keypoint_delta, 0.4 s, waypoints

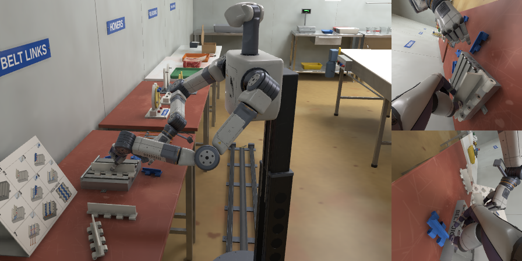R -209 780 1629, -53 83 15, -27 0 -96, 9, tips 15 29 125, 15 64 125, 6 44 75, -10 40 66, -22 39 59. L -354 733 1475, -56 82 10, -13 3 -99, 0, tips 15 -38 124, 16 -54 126, 6 -44 65, -10 -41 58, -21 -41 52. Base. Camera 848, 0 36 93, 100 0 0

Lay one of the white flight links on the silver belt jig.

R500500501502500503499500495t500500500i500501500m500500500r500500499l501500500 L461511539501501498499500498t501492497i502509497m500499499r499499499l500500500 B500500500
